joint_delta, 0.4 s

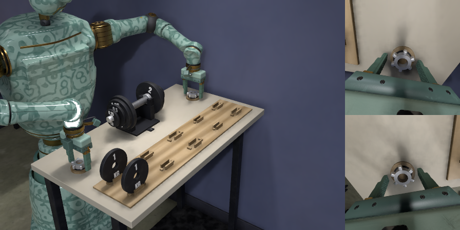R joints 97 35 -105 112 -125 90 -47, 439 -129 16, 0 0 -100, 99 15 -1, 78. L joints 107 100 -114 103 -120 87 -103, 335 563 16, 0 -1 -100, -99 -15 0, 78. Torso joints 272. Base. Camera 1492 -661 809, -64 60 -48, 69 72 -2

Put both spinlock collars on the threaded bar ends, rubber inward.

R499501500501499499500460 L499500501501500500499460 B500500500
